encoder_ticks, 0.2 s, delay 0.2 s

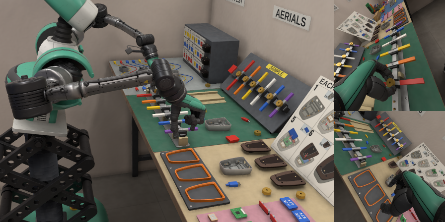R joints 78 116 -54 105 124 -68 -34, 396 -501 173, 0 0 -100, 91 42 0, 32, tips 15 14 125, 15 79 125, 7 44 74, -10 40 66, -21 39 59. L joints 129 51 -114 120 104 -43 -3, 464 52 73, 0 1 -100, -40 92 1, 17, tips 16 -31 124, 23 -63 125, 6 -64 125, -10 -41 57, -22 -41 51. Torso joints 157. Base. Camera 64 -1384 670, 27 86 -42, 96 -28 4
2940,3364,1435,3237,3456,1274,1663,32,15,14,125,15,79,125,7,44,74,-10,40,66,-21,39,59,3519,2626,754,3408,3228,1560,2016,17,16,-31,124,23,-63,125,6,-64,125,-10,-41,57,-22,-41,51,157,0,0,2048

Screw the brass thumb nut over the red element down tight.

2940,3361,1432,3236,3453,1275,1663,32,16,15,124,15,79,126,7,44,74,-10,40,66,-21,39,59,3285,2529,993,3169,3478,1238,1336,3,15,-48,119,22,-56,123,6,-57,122,-10,-43,56,-21,-41,52,159,0,0,2048
